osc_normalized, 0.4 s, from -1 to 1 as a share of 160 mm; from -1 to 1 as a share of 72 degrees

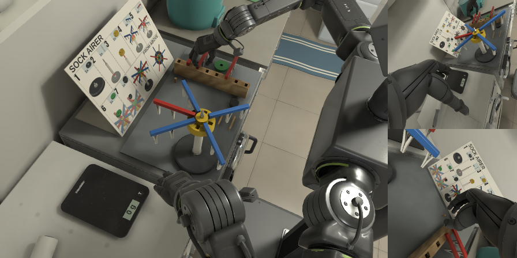R 514 -214 184, 6 -9 -99, 88 47 1, 21, tips 12 22 105, 20 56 105, 5 56 105, -8 34 55, -18 33 50. L 337 305 344, -6 5 -100, -82 57 8, 81, tips 13 10 103, 18 -89 104, 3 -90 105, -11 -90 102, -24 -88 86. Base. Camera 264 512 939, 18 -52 -83, -91 -42 7

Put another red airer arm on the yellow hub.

[0.170, -0.437, -0.323, -0.019, 0.002, -0.235, 0.47, 0.000, 0.000, 0.000, 0.000, 0.000, 0.000, 0.000, 0.000, 0.000, 0.000, 0.000, 0.000, 0.000, 0.000, 0.000, 0.000, 0.000, 0.000, 0.000, 0.000, 0.000, -1.00, 0.000, 0.000, 0.000, 0.000, 0.000, 0.000, 0.000, 0.000, 0.000, 0.000, 0.000, 0.000, 0.000, 0.000, 0.000, 0.000, 0.000, 0.000]
